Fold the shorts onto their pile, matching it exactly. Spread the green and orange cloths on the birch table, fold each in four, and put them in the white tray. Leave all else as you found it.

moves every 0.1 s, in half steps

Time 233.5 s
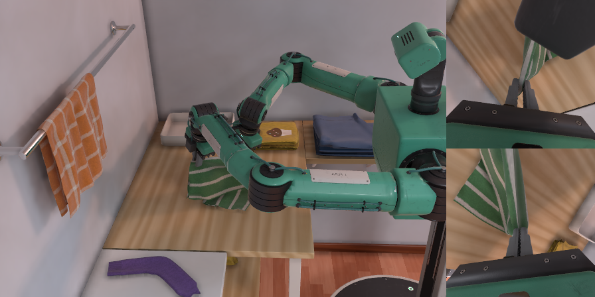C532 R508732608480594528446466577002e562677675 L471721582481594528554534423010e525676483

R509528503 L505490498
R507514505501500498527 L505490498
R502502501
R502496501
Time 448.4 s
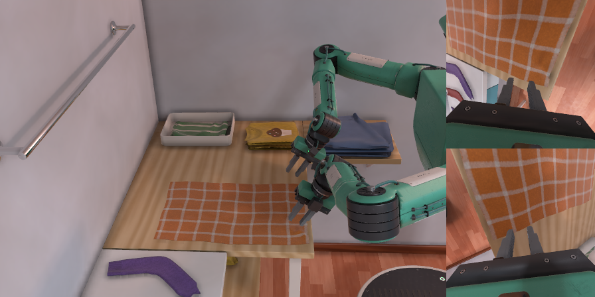C532 R552745598450587505414450508026e595675684 L546746533450587505586550492028e575667443

hold
hold
R502500501
hold
R503500499
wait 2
R502498501
R497506501 L497506501
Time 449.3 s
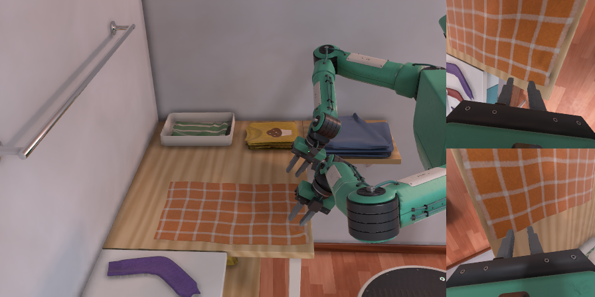C532 R552746598450586505414450508026e595675684 L546746533450587505586550492028e575667443

R490520503 L488522504
R483532505e495514492 L482534508
R481536506 L481536510
R482536504 L483534511
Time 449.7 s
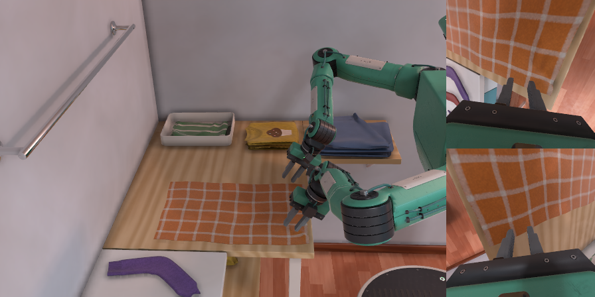C532 R548753599450587505414450508026e594678683 L542754535450587505586550492028e573671445

R484534503 L484534509
R486530503 L487530506
R493524502 L494524504e493510508
R500518500 L499518502
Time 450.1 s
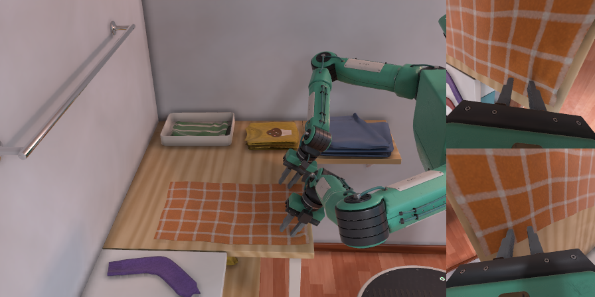C532 R545759600450587505414450508026e594682682 L540760536450587505586550492028e571675447

R502514501 L502516501
R508514501 L507514498
R513506498500500500503 L514506497
R520506499500500500503 L520506497
